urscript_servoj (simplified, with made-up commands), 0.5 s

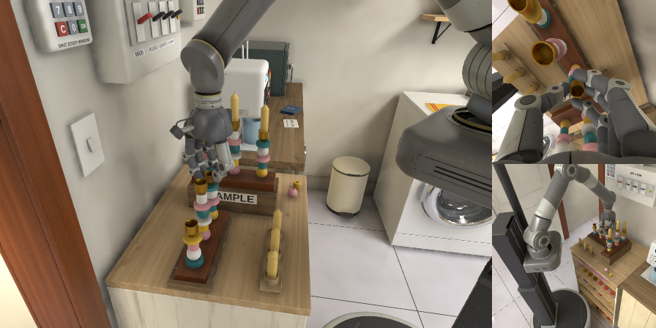R joints -47 41 -11 100 -1 47 14, 499 353 174, 0 0 -100, 100 7 0, 22, tips 0 -18 175, 30 6 174, 0 28 179, -30 6 174. Torso joints 892. Base. Camera -43 728 564, 65 -59 -48, -66 -75 2
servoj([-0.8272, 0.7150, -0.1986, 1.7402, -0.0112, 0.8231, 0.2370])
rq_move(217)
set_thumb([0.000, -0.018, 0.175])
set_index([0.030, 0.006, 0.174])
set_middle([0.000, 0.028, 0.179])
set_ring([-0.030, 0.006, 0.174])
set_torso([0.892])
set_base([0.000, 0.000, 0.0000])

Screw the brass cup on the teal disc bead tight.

servoj([-1.0292, 0.7653, -0.4684, 1.7299, 0.2444, 0.8836, 1.0183])
rq_move(243)
set_thumb([0.000, -0.002, 0.168])
set_index([0.030, 0.007, 0.175])
set_middle([0.000, 0.004, 0.172])
set_ring([-0.030, 0.007, 0.175])
set_torso([0.891])
set_base([0.000, 0.000, -0.0004])
